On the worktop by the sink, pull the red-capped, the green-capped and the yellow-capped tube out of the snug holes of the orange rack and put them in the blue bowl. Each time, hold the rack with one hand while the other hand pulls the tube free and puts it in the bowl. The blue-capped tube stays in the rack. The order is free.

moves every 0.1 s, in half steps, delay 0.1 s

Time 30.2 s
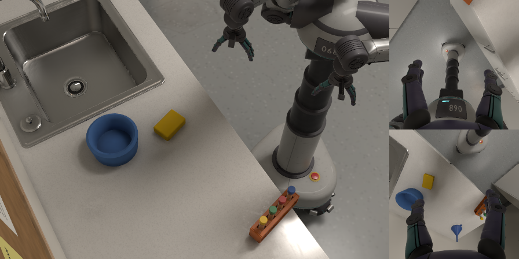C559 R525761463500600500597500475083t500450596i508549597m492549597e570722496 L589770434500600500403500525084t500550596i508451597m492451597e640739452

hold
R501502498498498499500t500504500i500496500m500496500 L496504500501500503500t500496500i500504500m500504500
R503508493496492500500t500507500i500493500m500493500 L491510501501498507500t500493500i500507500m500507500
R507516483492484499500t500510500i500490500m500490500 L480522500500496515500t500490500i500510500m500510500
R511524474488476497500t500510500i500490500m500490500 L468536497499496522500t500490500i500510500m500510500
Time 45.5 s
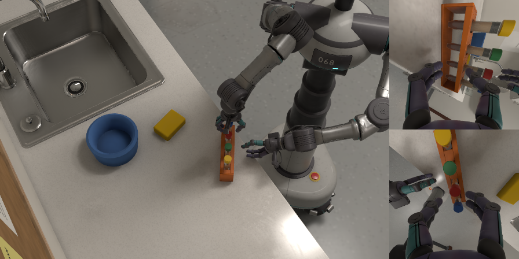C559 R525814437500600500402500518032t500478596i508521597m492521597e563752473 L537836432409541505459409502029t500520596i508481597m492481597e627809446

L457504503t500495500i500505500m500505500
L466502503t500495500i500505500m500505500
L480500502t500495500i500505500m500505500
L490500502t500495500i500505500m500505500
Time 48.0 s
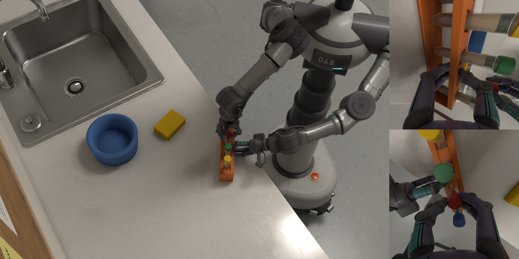C559 R524822437500600500403500523012t500488595i508511596m492511597e562756470 L527836432409541506460409503005t500510595i508494597m492494597e616810452

hold
R500494500
R500488500 Lt500477486i500522486m500522486
R500474500
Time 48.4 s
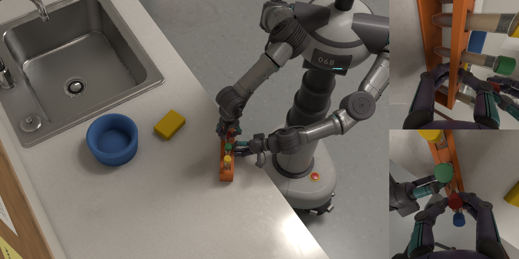C559 R524821437500600500403500523011t500489595i508511596m492511597e562755470 L527836432409541507460409503005t500510595i508494597m492494597e616810452

R502458501
R500440500
R495430502499500502500
R475440507494504504500
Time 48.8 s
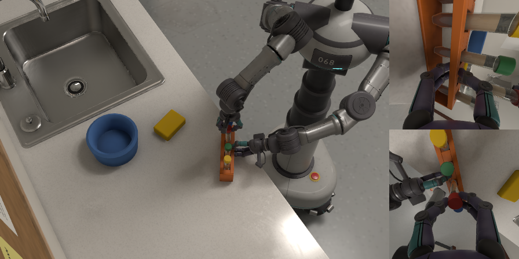C559 R524810437500600499403500523011t500489595i508511596m492511597e563751473 L527836432409541506460409503005t500510595i508494597m492494597e616810452

R452460510486508507500
R428484515480514511500
R411500519477518514500
R403506519474518515500
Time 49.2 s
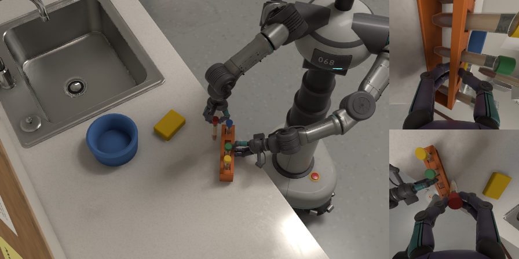C559 R509805440492599486405496532011t500489595i508511596m492511597e557748476 L527836432409541506460409503005t500510595i508494597m492494597e616810452

R403508519472518514500
R404508520474518515500
R404506520474518515500
R403506519474516515500
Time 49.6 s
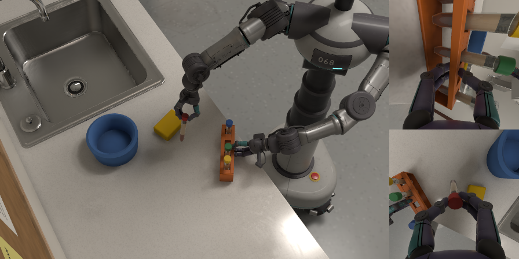C559 R488807444479593469411495546011t500489595i508511596m492512597e544748480 L527836432409541506460409503005t500510595i508494597m492494597e616810452

R403508519474516515500
R405508518473518517500e431512534
R405508518473518517500
R404508520474518515500
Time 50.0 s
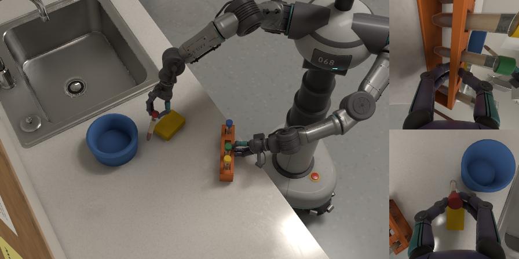C559 R467808447464582456418495557011t500489595i508511596m492512597e529751486 L527836432409541506460409503005t500510595i508494597m492494597e616810452

R405508518474518515500
R406508516474518515500
R413508515475516513500
R438504513483512510500t500523486i500479489m500479489
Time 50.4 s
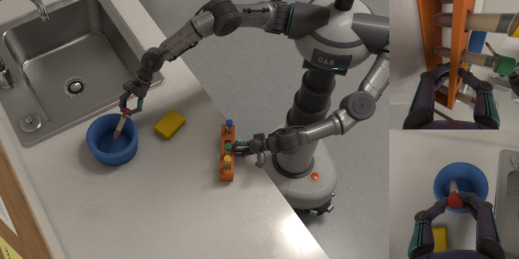C559 R447810451450568447427499568011t500489595i508511597m492512597e516760493 L527836432409541506460409503005t500510595i508494597m492494597e616810452

R466500509491508507500
R486500503 Lt500478487i500522485m500522485
R496500500497500501500
hold
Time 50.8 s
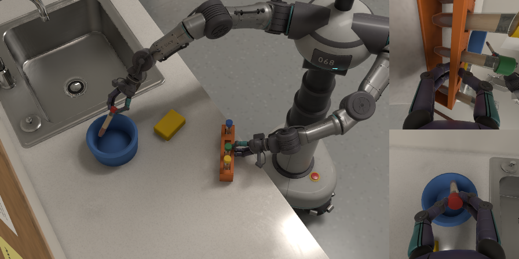C559 R442810452446564446429500571011t500489595i508511596m492511596e513763494 L527836432409541506460409503005t500510595i508494597m492494597e616810452

hold
hold
hold
R502520501
R502542501
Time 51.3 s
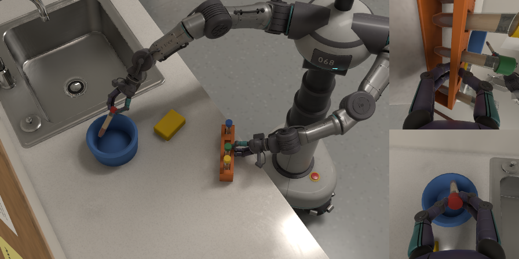C559 R442812452446564445429500570011t500489595i508511596m492511596e513764495 L527836432409540506460409503005t500510595i508494596m492494596e616810452

R500562500
R501570498e474540519
R503556499e476534520
R502534501e486522513
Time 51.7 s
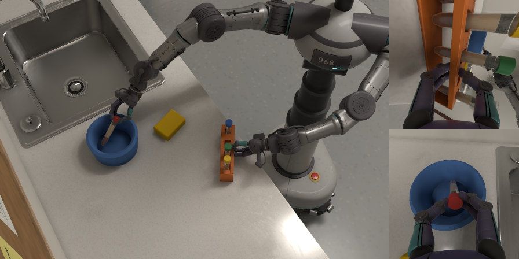C559 R442825451446564445429500571011t500489595i508511596m492511596e508771498 L527836432409541506460409503005t500510595i508494596m492494596e616810452

R500514500e494512504
R500504500
hold
hold
hold
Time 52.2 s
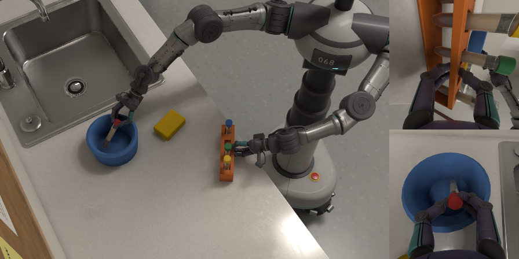C559 R442827451446564445429500570011t500489595i508511596m492511596e507772499 L527836432409541506460409503005t500510595i508494596m492494596e616810452

hold
Rt500512495i500489496m500489496
Rt500501500i500499500m500499500
Rt500499500i500501500m500501500
hold
Rt500500499i500501499m500501499
Rm500501500
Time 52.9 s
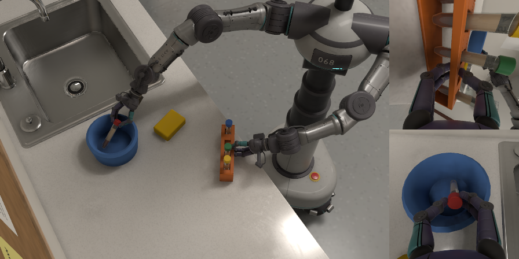C559 R442827451446564445429500570016t500486596i508513597m492513597e507772499 L527836432409541506460409503005t500510595i508494596m492494596e616810452

Rt500496500i500505500m500505500
Rt500490500i500510500m500509500
Rt500492501i500508500
Ri500504500m500504500
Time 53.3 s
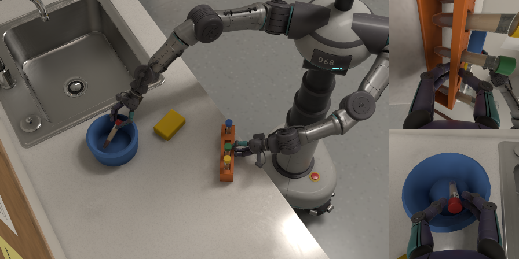C559 R442827451446564445429500570028t500480595i508520597m492519597e507772499 L527836432409541506460409503005t500510595i508494596m492494596e616810452

hold
hold
R501494503
R504484506m500501500
R511464509
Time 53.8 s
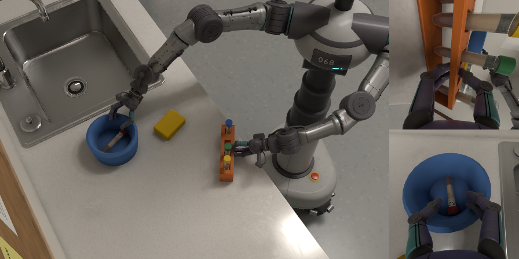C559 R442826452446564445429500570033t500477596i508522597m492521597e508771499 L527836432409540507460409503005t500510595i508494596m492494596e616810452

R518440514e515444520
R531436513503498497500e527434514
R549450502511492494500e540436493
R569468486519488491500
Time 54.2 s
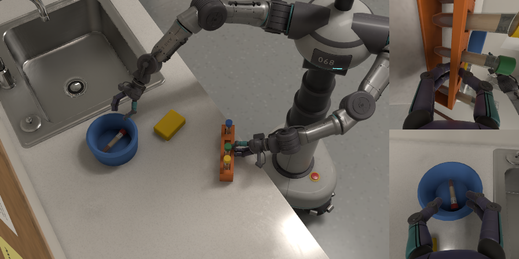C559 R447815454448566446428500569033t500477596i508522597m492522597e513758501 L527836432409541506460409503005t500510595i508494596m492494596e616810452

R584486473523486488500
R592498468526484485500
R596502465529482484500
R594500464529480484500
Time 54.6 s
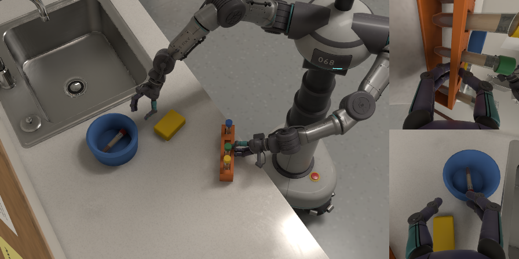C559 R466812449460579454420495560033t500477596i508522597m492522597e527750489 L527836432409540506460409503005t500510595i508494596m492494596e616810452

R594500464527480483500
R595502462527482483500
R596502463529482484500
R596500463528482486500
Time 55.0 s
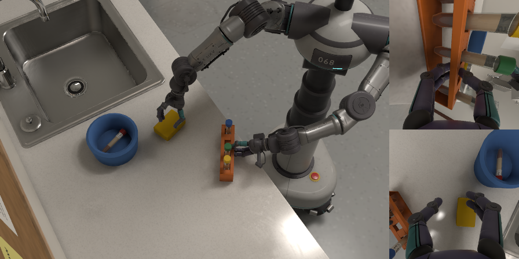C559 R486813441476591467412494548033t500477596i508522597m492522597e542750479 L527836432409541506460409503005t500510595i508494596m492494596e616810452

R594500464526482485500 Lt500478488i500522484m500522484
R594500464527480483500
R594500464527480483500
R591502465526482485500
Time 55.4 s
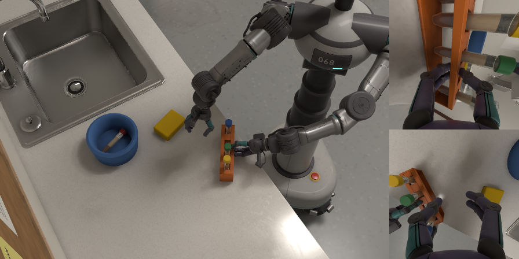C559 R507813433490598484406496533033t500477596i508522597m492522597e553753473 L527836432409540506460409503005t500511596i508495596m492495596e616810452

R584502466523484486500
R563500475517488490500
R533500488509494493500 Lt500476487i500521486m500521486
R512500497503498497500
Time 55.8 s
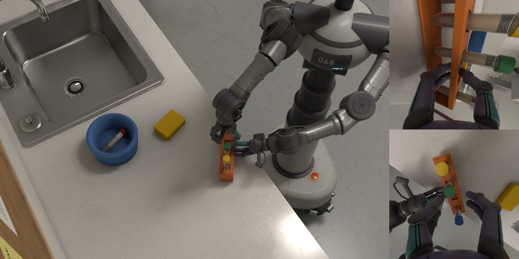C559 R523814427500600499403500523033t500477596i508522597m492522597e557757470 L527836432409540507460409503005t500511596i508495596m492495596e616810452

hold
hold
hold
R500510500t500504500i500497500m500497500
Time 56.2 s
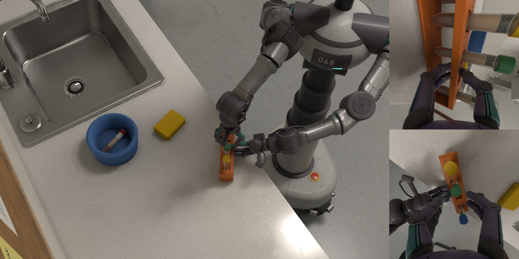C559 R524814427500600499403500523033t500477596i508522597m492522597e557757469 L527836432409540506460409503005t500511596i508495596m492495596e616810452

R500520500t500505500i500495500m500495500
R498530499t500505500m500495500
R498534499t500506500i500495500m500495500
R500530500t500506500i500495500m500495500
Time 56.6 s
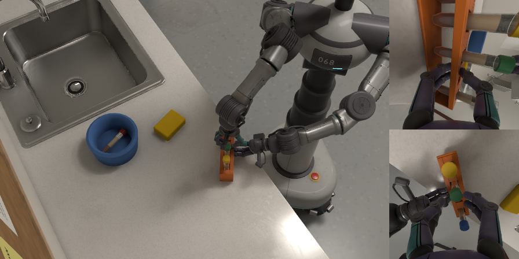C559 R523820427500600499403500523023t500483596i508517597m492517597e557759468 L527836432409540506460409503005t500511596i508495596m492495596e616810452

R500520500t500506500i500495500m500495500
R500510500t500506500i500495500m500495500
Rt500501500i500498500m500499500
Rt500510495i500493497m500492497
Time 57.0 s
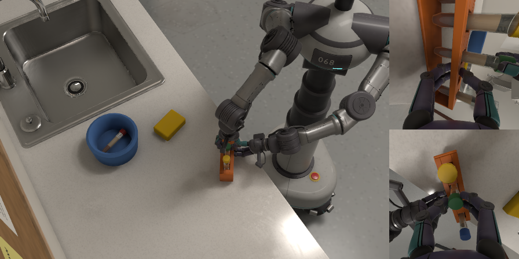C559 R523822427500600499403500523015t500487597i508513597m492514597e557760467 L527836432409540506460409503005t500511596i508495596m492495596e616810452

Rt500520489i500486494m500485494
Rt500525483i500480490m500479490
Rt500524484
R502498501t500523485m500479490
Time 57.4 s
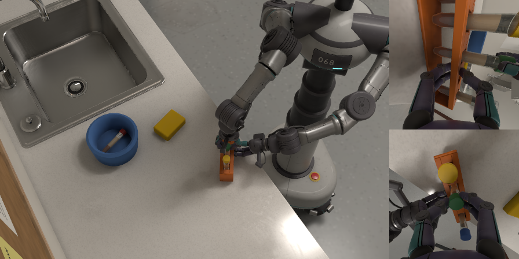C559 R523822427500600499403500523011t500490595i508512596m492513596e557760467 L527836432409540506460409503005t500511596i508495596m492495596e616810452

R502492501
R500484500i500480490
R500464500
R500446500
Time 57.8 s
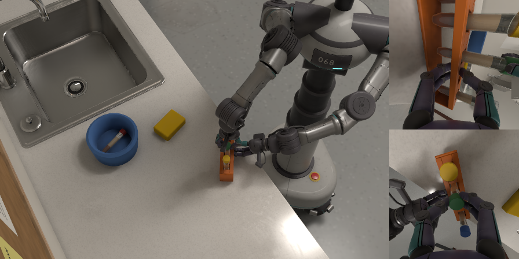C559 R523819427500600499403500523011t500490595i508512596m492513596e557759468 L527836432409540507460409503005t500511596i508495596m492495596e616810452

R497430503
R487428505497502501500
R460450511489508506500
R431478518480514511500 Lt500476486
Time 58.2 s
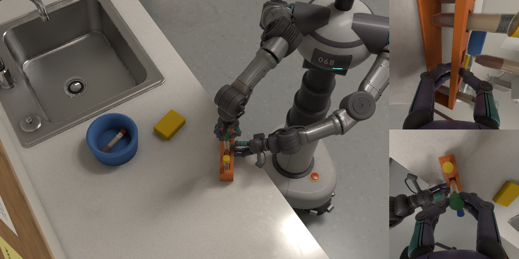C559 R519805428498600496403499525011t500490595i508512596m492513596e556754472 L527836432409540506460408503005t500511596i508495596m492495596e616810452

R414496524474518515500
R407504525471518516500
R404508526471518516500
R404508526471520516500
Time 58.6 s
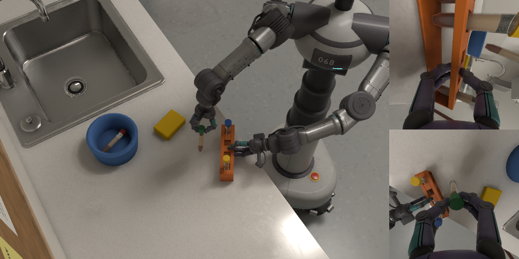C559 R500806433486596477408495539011t500490595i508512596m492513596e549751476 L527836432409540506460409503005t500511596i508495596m492495596e616810452

R404508526471520516500
R404508526473520517500
R405508524473520517500t500522487m500478489
R407508525471520516500
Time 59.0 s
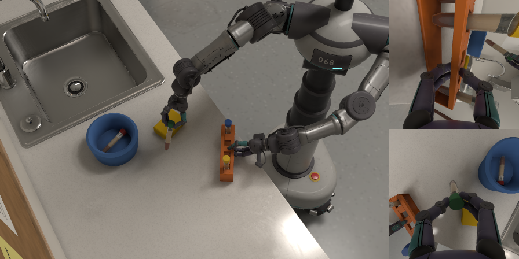C559 R479807438470587461415494553011t500490595i508512596m492513596e537751480 L527836432409540506460409503005t500511596i508495596m492495596e616810452

R407508525471518516500
R404508526471518518500
R405508524471520516500
R412508523474518515500
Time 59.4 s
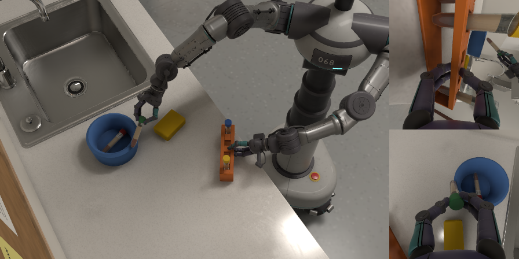C559 R458809443454573449424498565011t500490595i508512596m492513596e523755488 L527836432409540506460409503005t500511596i508495596m492495596e616810452

R436506516480514511500
R463502510488508508500
R483500504
Lt500475485i500520487m500520487
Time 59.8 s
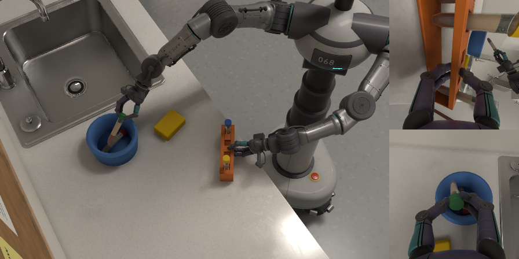C559 R448810446446564446429500570011t500490595i508512596m492513596e516760492 L527836432409540506460409503005t500511596i508495596m492495596e616810452

hold
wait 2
R502520501
R502542501
R499562502
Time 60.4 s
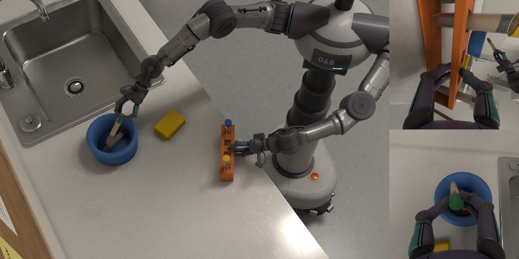C559 R448813446446565446429500570011t500490595i508512596m492513596e514762493 L527836432409540506460409503005t500511596i508495596m492495596e616810452

R500570500e465542531
R500556500e470538529
R500532500497500501500e483524514
R502516501e493512501
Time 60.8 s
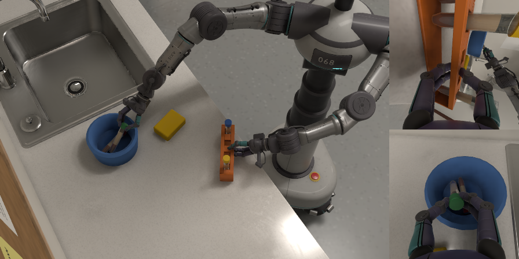C559 R448825446446564446429500570011t500490595i508512596m492513596e509769498 L527836432409540506460409503005t500511596i508495596m492495596e616810452

Re497504501
hold
hold
Rt500517491i500484493m500483492
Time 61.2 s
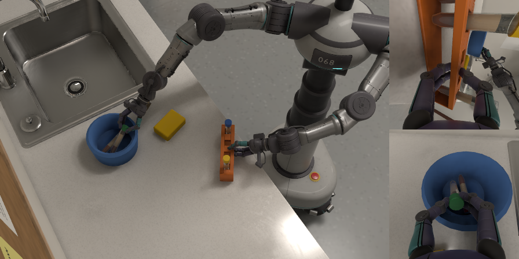C559 R448827446446564445429500570011t500490595i508512596m492513596e508770498 L527836432409540506460409503005t500511596i508495596m492495596e616810452

Rt500506498i500494498m500494498
Rt500499500i500501500m500501500
hold
Rt500500499i500501500m500501500
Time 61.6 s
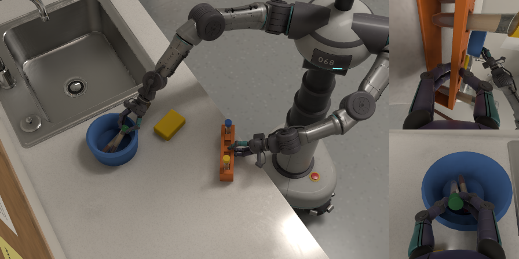C559 R448827446446564445429500570015t500487596i508513596m492514597e509770498 L527836432409540506460409503005t500511596i508495596m492495596e616810452

Ri500501500m500501500
Rt500498500i500503500m500503500
Rt500492500i500507500m500507500
Rt500491501i500508500m500507500
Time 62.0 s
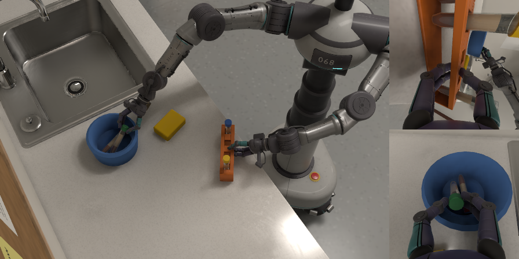C559 R448827446446564445429500570019t500486595i508516596m492517597e509770498 L527836432409540506460409503005t500511596i508495596m492495596e616810452

Ri500505500m500504500
hold
hold
R499498502
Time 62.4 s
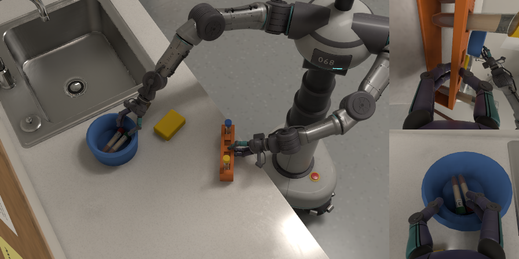C559 R448827446446564445429500570032t500478596i508522596m492522597e509770498 L527836432409540506460409503005t500511596i508495596m492495596e616810452

R503490503
R507476505
R514452513
R523434517503500499500
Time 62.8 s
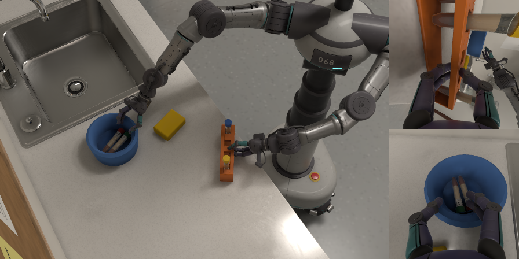C559 R450821447446564445429500570032t500478596i508522596m492522597e510764499 L527836432409540507460408503005t500511596i508495596m492495596e616810452

R538440508508496497500
R554458491514490493500
R569480475521486487500
R580494465526484485500e566476437
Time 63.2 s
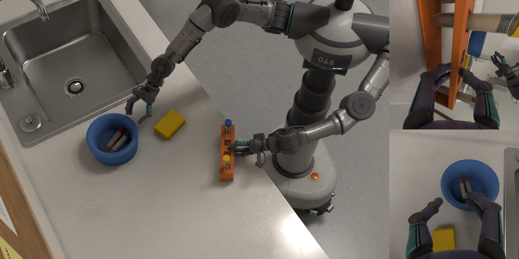C559 R461812446453572449425498566032t500478596i508522596m492522597e521753493 L527836432409540506460409503005t500511596i508495596m492495596e616810452

R587500459526482485500
R587502459527482483500
R585502458529482484500
R585500458528482486500
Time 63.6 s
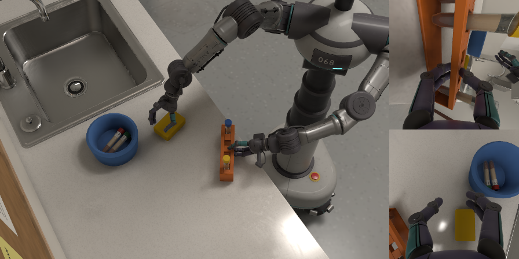C559 R479813437468586460416494554032t500478596i508522596m492522597e536751481 L527836432409540506460409503005t500511596i508495596m492495596e616810452

R587500459526480485500
R587500459527480483500
R585502458529482484500
R585502458529482484500
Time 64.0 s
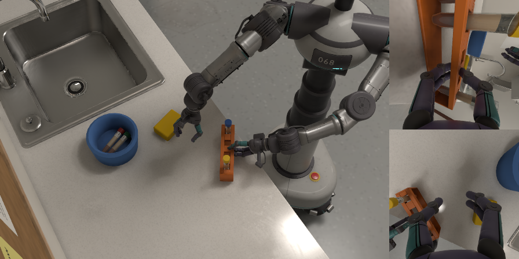C559 R498813429483595475409495541032t500478596i508522596m492522597e547755473 L527836432409540506460409503005t500511596i508495596m492495596e616810452

R585502458526482485500
R585500458526482485500
R580500460526482485500
R569502466522484485500
